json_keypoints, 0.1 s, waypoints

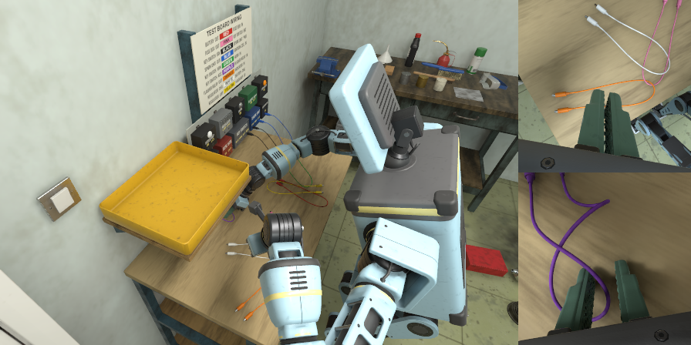R 648 60 16, 44 44 -79, 72 -69 1, 22. L 352 299 276, 34 -28 -90, -64 -77 0, 4. Base. Camera 143 738 981, 34 -67 -66, -89 -46 1
{"right": {"points": [595.4, 7.3, 110.1, 632.7, 74.3, 15.5, 662.6, 45.5, 16.0]}, "left": {"points": [310.6, 332.9, 383.8, 344.0, 290.0, 276.2, 359.1, 308.1, 276.2]}, "base": [0.0, 0.0, 0.000]}

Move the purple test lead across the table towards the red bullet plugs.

{"right": {"points": [595.2, 7.4, 108.2, 640.4, 67.9, 14.4, 656.0, 52.6, 14.5]}, "left": {"points": [311.8, 332.3, 383.7, 343.8, 288.5, 275.8, 360.9, 309.2, 275.9]}, "base": [0.1, 0.0, 0.000]}
